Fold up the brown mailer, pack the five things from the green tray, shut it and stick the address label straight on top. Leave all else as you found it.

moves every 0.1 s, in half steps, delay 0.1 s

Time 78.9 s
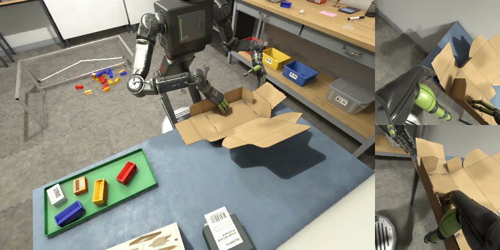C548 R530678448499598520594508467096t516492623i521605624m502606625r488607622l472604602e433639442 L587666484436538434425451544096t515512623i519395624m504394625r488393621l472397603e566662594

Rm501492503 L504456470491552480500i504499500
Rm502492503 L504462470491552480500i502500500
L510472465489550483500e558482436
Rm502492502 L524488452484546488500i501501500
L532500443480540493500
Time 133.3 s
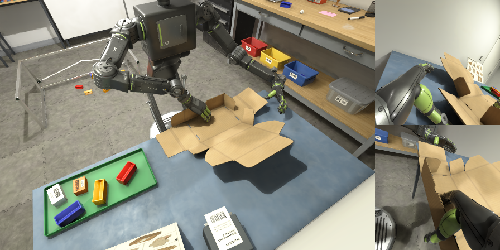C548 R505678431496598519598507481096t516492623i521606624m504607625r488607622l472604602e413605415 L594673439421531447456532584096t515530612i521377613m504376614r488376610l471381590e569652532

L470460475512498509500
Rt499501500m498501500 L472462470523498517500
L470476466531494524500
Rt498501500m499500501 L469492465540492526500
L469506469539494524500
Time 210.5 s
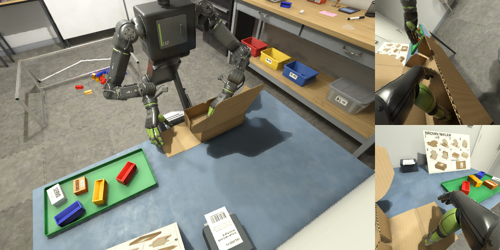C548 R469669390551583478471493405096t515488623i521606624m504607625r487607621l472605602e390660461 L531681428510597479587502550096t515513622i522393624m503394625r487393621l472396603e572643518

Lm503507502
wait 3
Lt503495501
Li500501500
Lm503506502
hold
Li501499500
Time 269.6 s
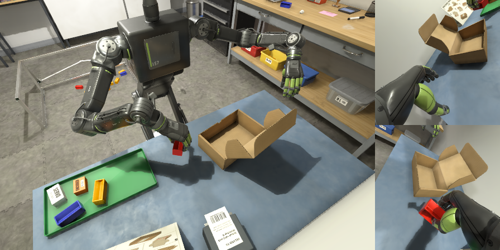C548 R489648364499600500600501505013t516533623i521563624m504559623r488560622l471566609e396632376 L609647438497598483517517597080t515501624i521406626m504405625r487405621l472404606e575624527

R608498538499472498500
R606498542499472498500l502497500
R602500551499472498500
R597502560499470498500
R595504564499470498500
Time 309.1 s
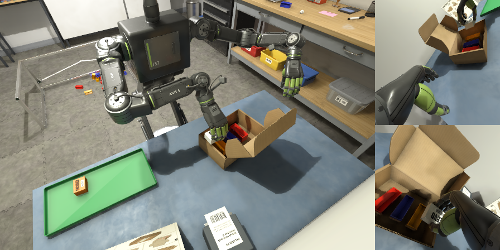C548 R527652379500600500559500419040t515520624i521574626m504574625r488574622l472570609e438608370 L609647438497598483517517597080t515501624i521406626m504405625r487405621l472404606e575624527

R534562508501492497500
R508552502t501522494i500488497r500496499
R496536500499500498500e500514504
R495524498t501517497i500491499m500495499r500497499
R497510499500500500500t500506500i500497500m500498500r500499500
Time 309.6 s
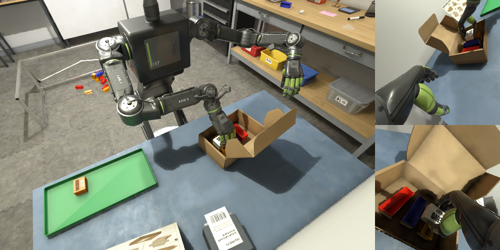C548 R533665381500600500563500422040t515520624i521574625m504574625r487574622l472570609e445615374 L609647438497598483517517597080t515501624i521406626m504405625r487405621l472404606e575624527

Rt500499500i500501500m500501500r500501500l500501500
Rt500497500i500503500m500504500r500504500l500504500
Rt500496500i500505500m500505500r500506500l500506500
Rt500491500i500509500m500508500r500509500l500512500
Rt500494500i500506500m500505500r500506500
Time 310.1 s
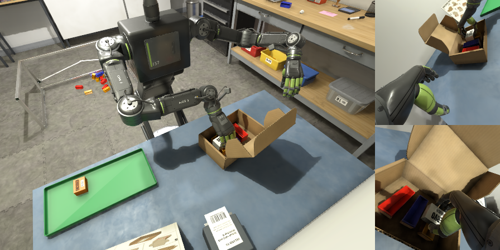C548 R533667381500600500563500422049t515515625i522579626m504579626r487579622l473575609e445615374 L609647438497598483517517597080t515501624i521406626m504405625r487405621l472404606e575624527

Ri500502500
Rl500503500
hold
Rt500501500
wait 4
R494496501
hold
R496496500
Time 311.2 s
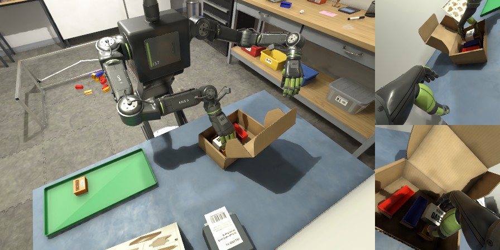C548 R533666381500600500563500422057t515511625i522583626m504583626r487583622l473585609e444615374 L609647438497598483517517597080t515501624i521406626m504405625r487405621l472404606e575624527

hold
hold
R497476499
R493452499
R472430495
R448422488500502500500t500494500i499506500m500506500r500506500l500506499
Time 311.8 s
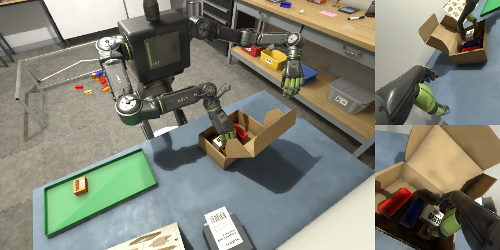C548 R533661380500600500563500422057t515511625i522583626m504583626r487583622l473585609e444613373 L609647438497598483517517597080t515501624i521406626m504405625r487405621l472404606e575624527

R420438467500504500500t500488500i499511500m500512500r500511500l500510498e431468470
R400466448500506500500e408478471
R392484437501506502500l500504498e393488477
R392490434501506502500e391488485
R395496435500506500500
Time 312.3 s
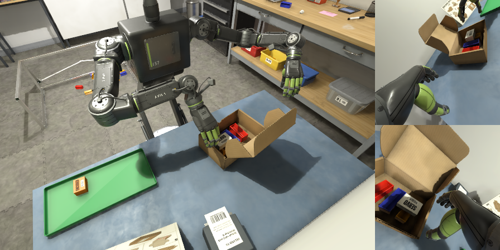C548 R512649370500600500560500420079t515500625i521594626m504594626r487594622l473595607e423606366 L609647438497598483517517597080t515501624i521406626m504405625r487405621l472404606e575624527

R395500435500506500500r500501500l500501500
R393500436501506502500
R392502437501506502500
R391506439500506500500e396488528
R390506442500506500500
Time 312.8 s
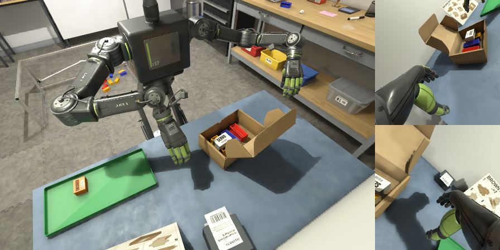C548 R483649352500600500555500417080t515499625i521594626m504595626r487595622l473596607e393605368 L609647438497598483517518597080t515501624i521406626m504405625r487405621l472404606e575624527

R388504446498506501500
R386508451500506500500
R382508460500506500500
R379506471500506500500
R376506479500506500500
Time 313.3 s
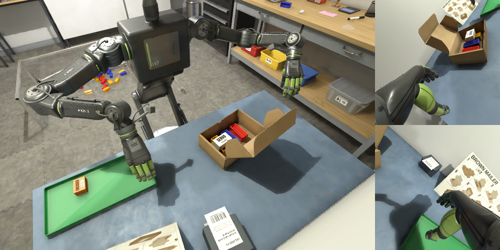C548 R453651338500600500551500414080t515499625i521594626m504595626r487595622l473596607e367602379 L609647438497598483517517597080t515501624i521406626m504405625r487405621l472404606e575624527

R376506482500506500500
R378504486500506500500
R377504488
R376504491500504500500
R376504495500506500500
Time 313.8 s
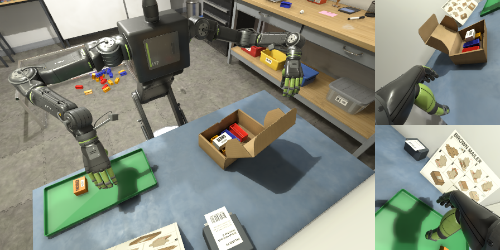C548 R420653333500600500547500412080t515499625i521594626m504595626r487595622l473596607e347596399 L609647438497598483517517597080t515501624i521406626m504405625r487405621l472404606e575624527

R377506497501506502500e465480565
R382512497501506502500e473488558
R402536497500504500500
R428560499500502500500
R461546499
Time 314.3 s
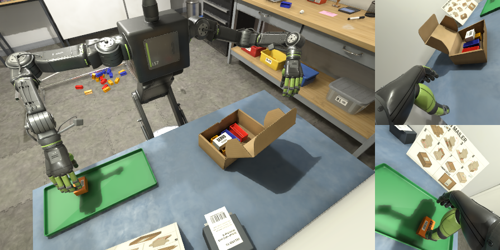C548 R389657332500600500542500409080t515499625i521594626m504595626r487595622l473596607e339591415 L609647438497598483517518597080t515501624i521406626m504405625r487405621l472404606e575624527

R487516501
hold
hold
hold
hold
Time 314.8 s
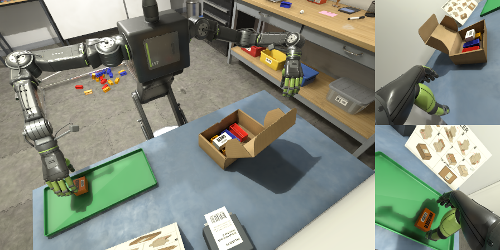C548 R384663332500600500542500409080t515499625i521594626m504595626r487595622l473596607e338591415 L609647438497598483517517597080t515501624i521406626m504405625r487405621l472404606e575624527

R504500500
hold
hold
hold
R504520503500498500500t500502500r500498500l500498501
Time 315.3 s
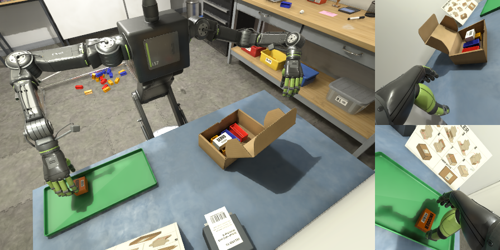C548 R385663332500600500542500409080t515499625i521594626m504595626r487595622l473596607e338591415 L609647438497598483517517597080t515501624i521406626m504405625r487405621l472404606e575624527

R505540504500496500500t500509501i500496500m500498500
R502550503t500503500i500499500m500499500
R500546500t500510500i500495500m500496499
R500540500t500501500i500499500m500499500
R499528503t500496500i501501500
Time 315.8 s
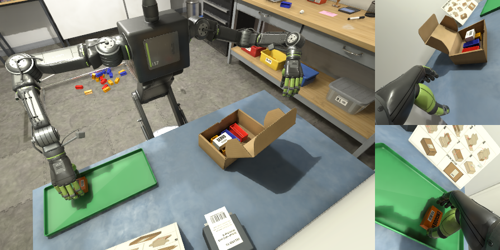C548 R385674332500600500544500410069t515507625i520590626m504592625r487593622l473594607e340592412 L609647438497598483517517597080t515501624i521406626m504405625r487405621l472404606e575624527

R499514503t500493499
R500504500
hold
Rt500506500i500496500m500494500r500495500l500495502
Rt500513501i500490500m500488500r500489500l500489502
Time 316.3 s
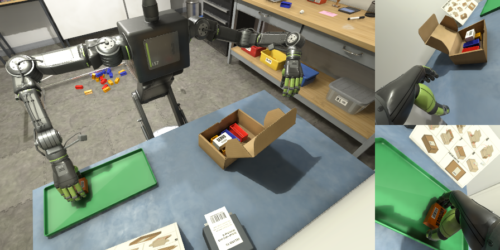C548 R385677332500600500543500410076t515501624i521592626m504592626r487593622l473594608e341593410 L609647438497598483517517597080t515501624i521406626m504405625r487405621l472404606e575624527

Rt500513501i500490500m500488500r500489500l500488501
Rt500504500i500491500m500495500r500495500l500496500
Rt500498500i500501500m500500499r500495500l500498499
Rt501507499i499498499m500498499
Rt501517498i499495499m500496499
